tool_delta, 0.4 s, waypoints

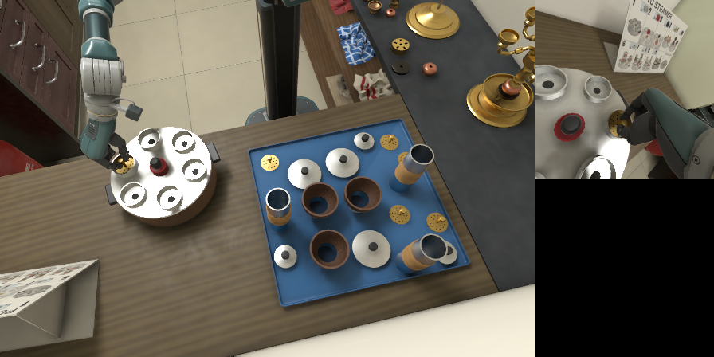R -402 692 382, 7 100 3, -59 6 -80, 1, tips 14 35 124, 16 57 125, 7 45 63, -10 43 56, -22 42 51. Base. Camera 811, -5 90 43, 100 5 0

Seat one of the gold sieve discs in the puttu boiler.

R500501497500500500503t500498500i500502500m500499500r500499500l500500500 B500500500
